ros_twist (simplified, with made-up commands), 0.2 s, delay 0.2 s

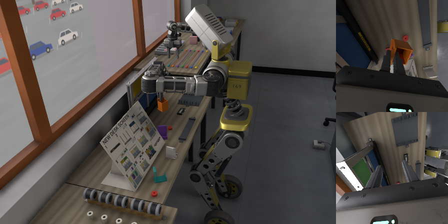R 419 -300 349, 0 0 -100, -100 -1 0, 52. L 395 42 203, 0 -1 -100, -84 55 -1, 9. Base. Camera -236 1588 1055, 31 -81 -50, -94 -33 -4

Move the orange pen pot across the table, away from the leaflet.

right_twist: {linear: {x: 0.000, y: 0.000, z: 0.000}, angular: {x: 0.00, y: 0.00, z: 0.00}}
right_gripper: {position: 0.052}
left_twist: {linear: {x: -0.013, y: -0.091, z: -0.183}, angular: {x: 0.02, y: 0.01, z: 0.07}}
left_gripper: {position: 0.006}
cmd_vel: {linear: {x: 0.000, y: 0.000}, angular: {z: 0.00}}
